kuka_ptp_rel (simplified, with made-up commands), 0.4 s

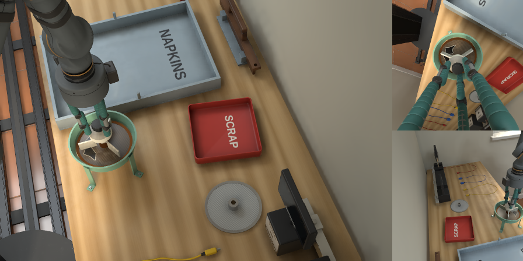R joints 38 -77 35 135 -3 12 59, 390 73 162, 0 0 -100, 39 92 0, 36. Torso joints 867. Camera 452 -657 1187, 12 53 -84, 96 -28 -4

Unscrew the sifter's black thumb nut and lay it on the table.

PTP_REL {A1 2.02, A2 -1.93, A3 1.11, A4 -1.13, A5 1.17, A6 -0.13, A7 50.25}
SET_torso({t1 3.9})
